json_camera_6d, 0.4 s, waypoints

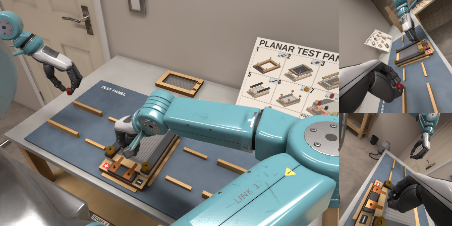R -105 99 646, 0 74 68, -70 -49 53, 7, tips 14 35 125, 26 56 126, 6 57 125. L -324 -79 750, 0 74 67, -100 2 -3, 12, tips 16 -36 122, 24 -63 124, 5 -62 124. Base. Camera 614, 0 -74 -67
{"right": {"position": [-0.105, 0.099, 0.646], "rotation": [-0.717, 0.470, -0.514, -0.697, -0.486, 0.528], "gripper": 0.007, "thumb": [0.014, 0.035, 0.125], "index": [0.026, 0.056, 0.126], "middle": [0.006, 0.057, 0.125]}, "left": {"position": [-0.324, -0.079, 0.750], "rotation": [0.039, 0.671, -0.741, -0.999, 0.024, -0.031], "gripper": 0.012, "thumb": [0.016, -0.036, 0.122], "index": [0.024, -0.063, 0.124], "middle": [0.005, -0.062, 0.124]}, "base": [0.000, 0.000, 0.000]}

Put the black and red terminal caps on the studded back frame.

{"right": {"position": [-0.113, 0.139, 0.636], "rotation": [-0.685, 0.488, -0.540, -0.728, -0.458, 0.509], "gripper": 0.000, "thumb": [0.017, 0.047, 0.121], "index": [0.023, 0.049, 0.123], "middle": [0.006, 0.053, 0.123]}, "left": {"position": [-0.323, -0.079, 0.751], "rotation": [0.036, 0.670, -0.741, -0.999, 0.020, -0.030], "gripper": 0.012, "thumb": [0.016, -0.036, 0.122], "index": [0.023, -0.063, 0.124], "middle": [0.005, -0.063, 0.124]}, "base": [0.000, 0.000, 0.000]}
